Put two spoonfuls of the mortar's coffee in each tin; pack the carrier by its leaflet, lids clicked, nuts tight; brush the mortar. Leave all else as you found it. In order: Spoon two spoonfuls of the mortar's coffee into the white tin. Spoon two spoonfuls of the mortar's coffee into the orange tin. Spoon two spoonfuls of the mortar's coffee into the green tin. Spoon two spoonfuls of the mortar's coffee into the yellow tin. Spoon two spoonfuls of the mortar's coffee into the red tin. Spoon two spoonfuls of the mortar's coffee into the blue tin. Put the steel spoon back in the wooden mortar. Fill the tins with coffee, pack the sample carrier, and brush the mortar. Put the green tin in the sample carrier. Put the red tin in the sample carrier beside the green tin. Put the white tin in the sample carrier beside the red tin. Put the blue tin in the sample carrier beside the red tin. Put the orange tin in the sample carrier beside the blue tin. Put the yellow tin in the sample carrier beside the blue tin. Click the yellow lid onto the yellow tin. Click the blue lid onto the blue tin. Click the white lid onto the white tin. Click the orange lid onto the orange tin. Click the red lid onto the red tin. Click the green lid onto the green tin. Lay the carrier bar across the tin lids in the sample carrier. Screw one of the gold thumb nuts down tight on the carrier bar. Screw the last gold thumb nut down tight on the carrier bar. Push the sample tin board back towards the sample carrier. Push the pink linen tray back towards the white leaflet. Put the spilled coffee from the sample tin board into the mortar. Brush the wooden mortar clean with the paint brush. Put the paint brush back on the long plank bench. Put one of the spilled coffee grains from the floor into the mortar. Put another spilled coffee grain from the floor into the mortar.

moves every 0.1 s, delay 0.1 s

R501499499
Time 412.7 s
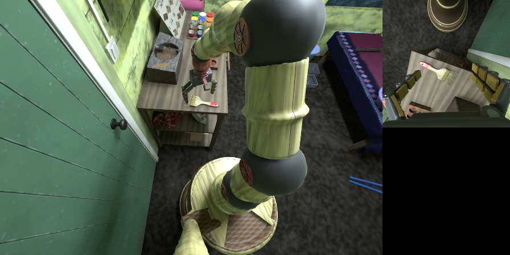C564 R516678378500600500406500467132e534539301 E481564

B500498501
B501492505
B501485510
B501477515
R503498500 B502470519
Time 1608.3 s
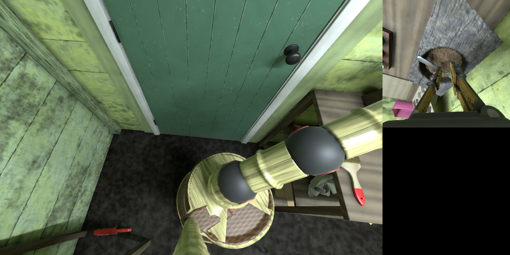C564 R744626333534593512465500594024e621567292 E475564

R485491498499500502500
R470490502498498504500
R455491506497497507500
R444495510497496509500
R439499513496495509500
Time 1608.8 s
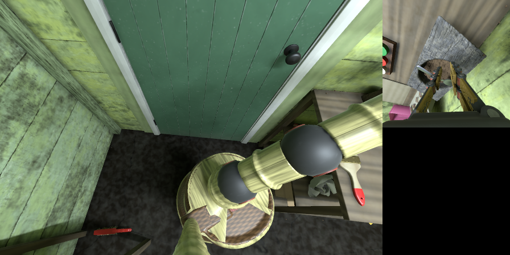C564 R726623335525596510461500592024e610557292 E475564

R438505513495494510500
R438509513495494510500
R438513512496494510500
R438514510496494510500
R438517509495493509500
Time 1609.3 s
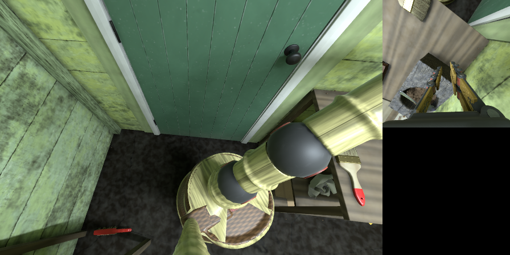C564 R694629342508600504451500587024e594547293 E475564

R439519508496493508500
R439520507497493506500
R439521505499493503500
R439522503500493501500
R440523501500493501500
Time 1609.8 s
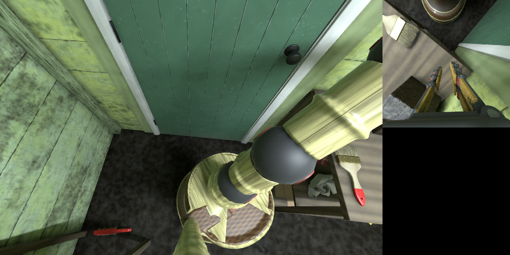C564 R661641346501600500440501580024e577539290 E475564

R441525500500492501500
R442527500500492501500
R443528498500492501500
R443528497500491502500
R444530496501491502500
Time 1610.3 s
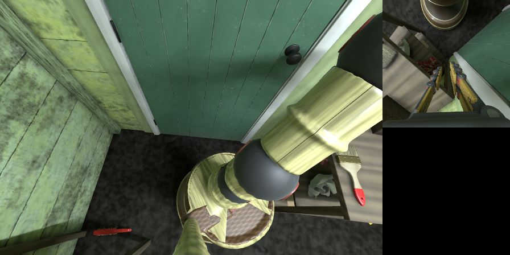C564 R630656346501600499428501570024e562536285 E475564

R445532496501491501500
R446533495500490501500
R447534495500489501500
R447535496501489501500
R447535497501488501500
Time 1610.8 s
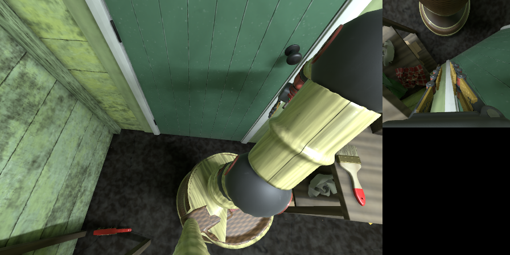C564 R600676345501600500416501555024e554536283 E475564

R448535500500487501500
R449537504500486501500
R451539509501485501500
R453541512501485501500
R453541512501485501500
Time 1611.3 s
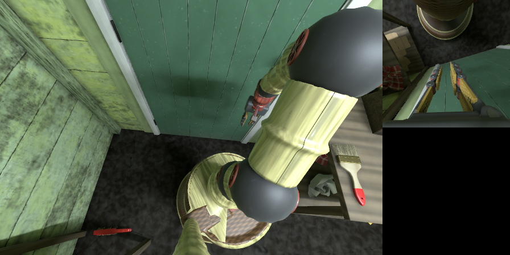C564 R573697348501600499405502531024e551542294 E475564

R453541512501486501500
R453541509501486502500
R452542506501485502500
R452542504501485501500
R453543501501486501500
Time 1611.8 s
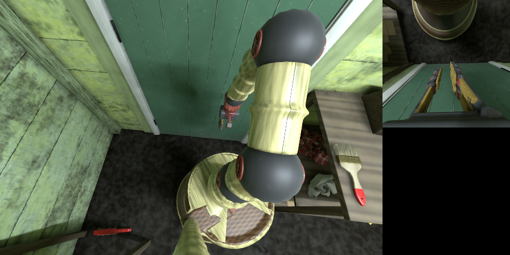C564 R550718353501600499400501506024e546552310 E475564

R453543499501486502500
R453544496501486502500
R454544494501486501500
R455545491501486501500
R456545489501486502500
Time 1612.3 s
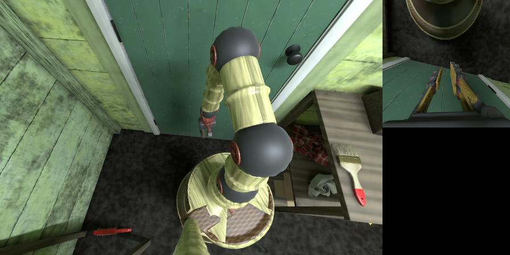C564 R525743351502600499402502480024e530570327 E475564

R458546487501487502500
R460547486501487501500
R461548484501487501500
R462549483501487501500
R464550482501488500500
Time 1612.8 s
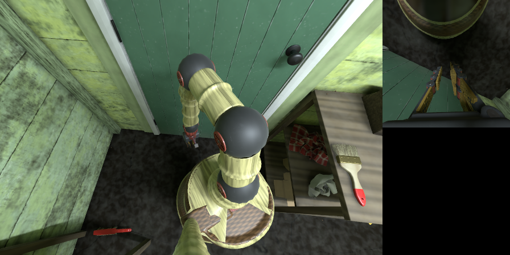C564 R501772342501600499411500454024e504598335 E475564

R467552481501489501500
R470553480501489501500
R473553482501489501500
R476555483500490501500
R477556488500492502500
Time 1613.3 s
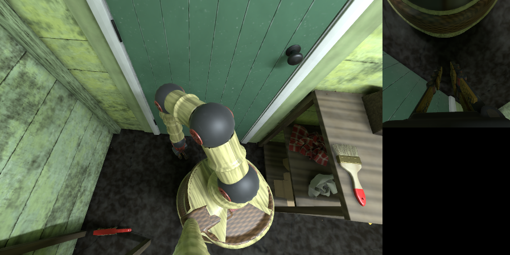C564 R486799332502600500421501438024e487622332 E475564

R478555495501494502500
R479551506
R478548516500498501500
R475545523
R474542526
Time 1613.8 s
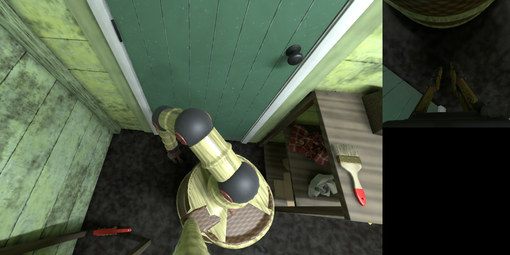C564 R473830336501600499427500432024e478657329 E475564

R474540528e529558471
R476539526
R479537523
R487529514
R494514506
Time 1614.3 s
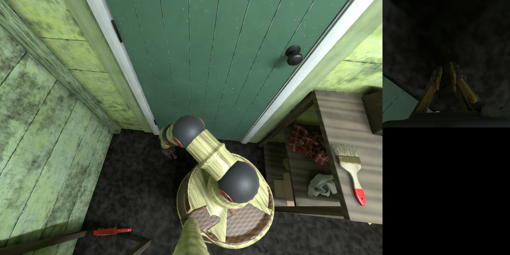C564 R463851347502600499427501432024e485683322 E475564

R499503501
R500499500
hold
hold
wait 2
R501498500
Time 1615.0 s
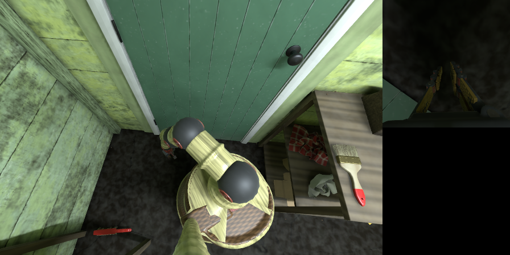C564 R462852348501600500427500432024e486684322 E475564

hold
R501498500
hold
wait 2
B495501500
B487502500
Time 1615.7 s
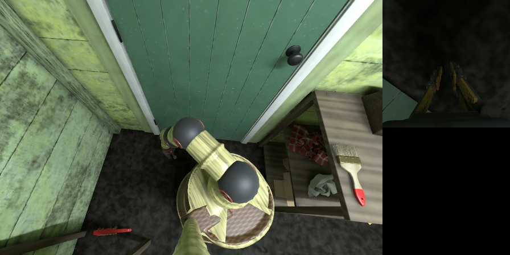C565 R462852347501600500427500432024e486684321 E475564

B477504500
B468506500
B459507500
B451508500
B445510500
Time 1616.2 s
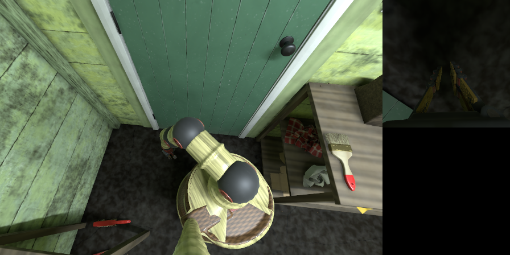C564 R463852347501600500427500432024e485684324 E475564

B440511501
B436511501
B434512500
B433512500
B434512500
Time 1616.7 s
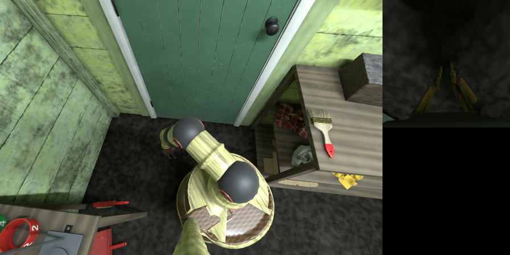C564 R462852348501600500427500432024e486684322 E475564

B436511500
B440510501
B446510501
B453509500
B461507500
